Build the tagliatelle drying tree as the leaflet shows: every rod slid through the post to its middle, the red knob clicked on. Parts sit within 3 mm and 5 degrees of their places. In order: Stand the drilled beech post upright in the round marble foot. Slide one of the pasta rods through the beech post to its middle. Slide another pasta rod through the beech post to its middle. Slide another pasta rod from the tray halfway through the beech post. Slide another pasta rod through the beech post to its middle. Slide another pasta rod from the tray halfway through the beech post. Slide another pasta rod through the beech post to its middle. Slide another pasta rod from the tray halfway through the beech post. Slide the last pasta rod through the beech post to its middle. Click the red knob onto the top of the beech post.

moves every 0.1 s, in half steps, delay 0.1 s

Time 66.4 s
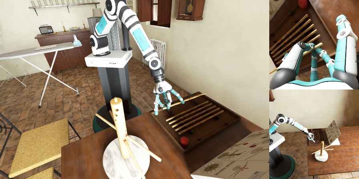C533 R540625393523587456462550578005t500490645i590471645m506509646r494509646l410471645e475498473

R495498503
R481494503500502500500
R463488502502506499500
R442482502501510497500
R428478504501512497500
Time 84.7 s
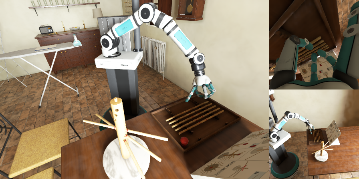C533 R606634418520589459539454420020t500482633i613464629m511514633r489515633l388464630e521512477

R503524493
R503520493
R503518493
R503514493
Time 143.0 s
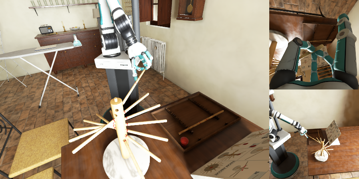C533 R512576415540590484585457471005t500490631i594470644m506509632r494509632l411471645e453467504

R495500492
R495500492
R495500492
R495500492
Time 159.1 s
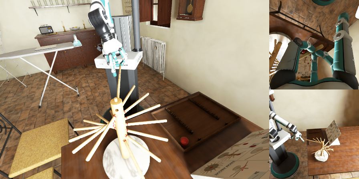C533 R478571422530595500595470506006t500490631i596468643m506510632r494510633l411471645e450467513

R499498491t500513491m493484484r508483483
R498498489500498500500
R498498489
R498498489
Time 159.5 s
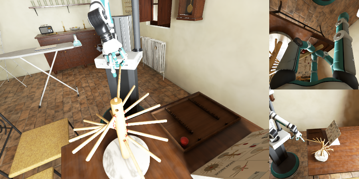C533 R478570420530595500595470507006t500490632i596468643m506510632r494510633l411471645e450466510

R499498491
R499498491
R499498491
R499498491
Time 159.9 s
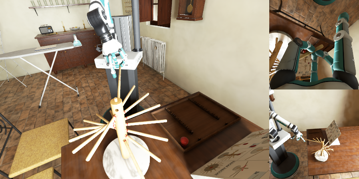C533 R478570417530595500595470507006t500490632i596468643m506510632r494510633l411471645e451466508

R498498489
R498498489
R499498491
R499498491
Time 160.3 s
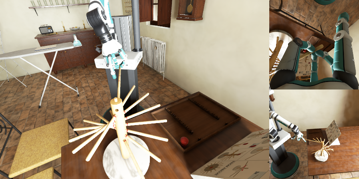C533 R478570415530595500595470507006t500490632i596468643m506510632r494510633l411471645e451466506

R499498491
R498498489
R500498493
hold
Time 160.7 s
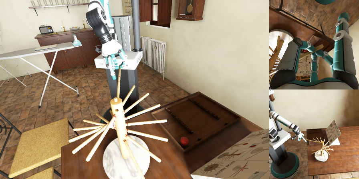C533 R479570412530595500595470507006t500490632i596468643m506510632r494510633l411471645e451467504

R498498501
hold
Rt500512492m493483484r508483482
R498500497
R500500488
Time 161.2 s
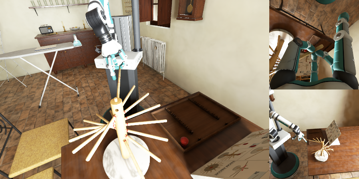C533 R479570412530595500595470507006t500490632i596468643m506510632r494509633l411471645e451467503

R501500480
R502500475498502501500
R503498467
R502498458
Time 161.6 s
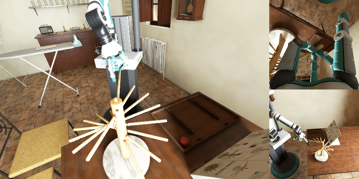C533 R479570406529596499595471506006t500490632i596468643m506510632r494509633l411471645e452467498

R501498450
R502498441
R503498438
R503498436
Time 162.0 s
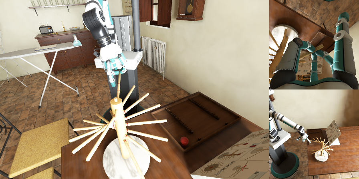C533 R480570393529596500595471506006t500490632i596468642m506510632r494509633l411471645e453469486

R502498434
R502498434
R503498438
R503498446
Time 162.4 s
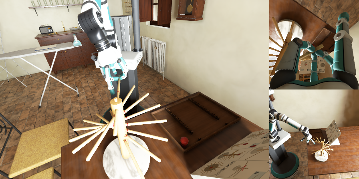C533 R481571379529596500595471506006t500490632i596468642m506510632r494509633l411471645e454474474

R501498454
R501498461
R499498469
R500498478
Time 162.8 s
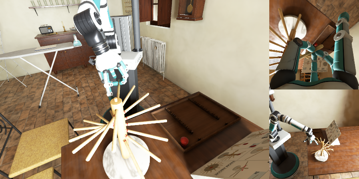C533 R482571369529596500595471506006t500490632i596468642m506510632r494509633l411471645e454478466

R500498488
hold
hold
Rt500512493m494483483r507482481
hold
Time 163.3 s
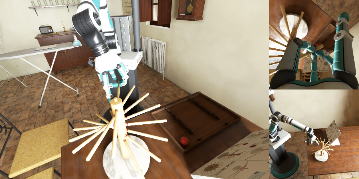C533 R482571368529596499595471506006t500490632i596468642m506509632r494509633l411471645e455478465

Rt500506496i502500499m496491492r504490491
Rt500500499i501500500m499500500r501500500
Rt500499500m500501500r500501500
Rm501501500r499501500
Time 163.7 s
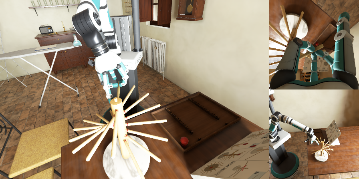C533 R482571368529596499595471506007t500489632i597468642m506510633r494510633l411471645e455478465

Rt500499500
Rm501501500r499501500l498500499
Rt500494500i502499498m503504500r497504500l496499498
Rt500493500i509497493m504505499r496505499l488496493
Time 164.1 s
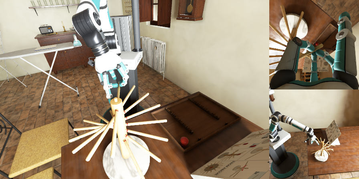C533 R482571368529596499595471506010t500488632i597468642m508511633r492511633l410471644e455478465

Ri510497492m503504500l487496492
Ri512496491l487496492
Ri509497493l490497493
Ri506498495l492497494
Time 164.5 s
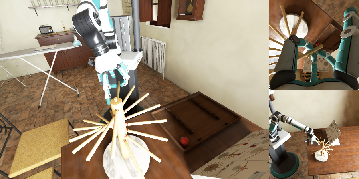C533 R482571368529596499595471506022t500481632i608465633m511515633r489515632l396466636e455478465

R497492502l493498494
R494482502i501500499
R491472508t500496501i502500498m503503500r498503501l497499497
R491466523t500493501m505506500r496506501
